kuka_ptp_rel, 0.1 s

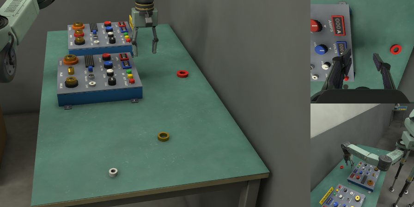R joints -60 104 86 90 76 94 77, 756 128 114, -1 0 -100, 95 -31 0, 58. Torso joints 619. Base. Camera 148 -992 664, 43 74 -52, 87 -50 1

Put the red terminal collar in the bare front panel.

PTP_REL {A1 3.01, A2 -0.40, A3 0.88, A4 -3.68, A5 0.56, A6 -0.09, A7 0.81}
